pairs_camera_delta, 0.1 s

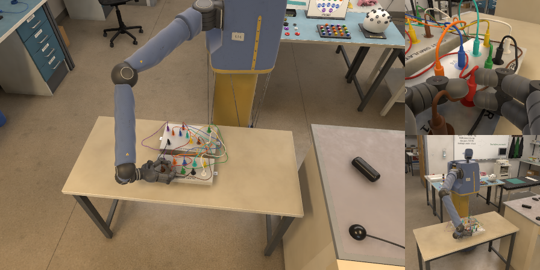R -152 179 1406, 87 -7 49, 39 70 -60, 3, tips 0 -15 158, 15 9 161, -15 12 159. Base. Camera 1249, 0 -64 -77

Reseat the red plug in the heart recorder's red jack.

position x=+0 y=-3 z=-4 rotation rx=+0.3 ry=+0.1 rz=-0.1 grip=-3 thumb thumb_x=+0 thumb_y=+22 thumb_z=-15 index index_x=+0 index_y=-21 index_z=-14 middle middle_x=+0 middle_y=-17 middle_z=-10 | base forward=+0 left=+0 turn_left=+0.0
